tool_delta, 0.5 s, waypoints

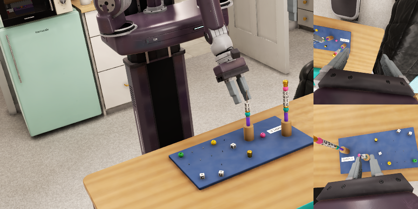R 180 625 1255, 24 85 -46, -89 0 -45, 27. L 427 429 1416, 0 100 0, 92 0 40, 94. Base. Camera 778, -6 43 90, 99 15 0

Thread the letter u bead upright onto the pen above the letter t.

R500582527480500533500 L501500500500500500500 B500500500
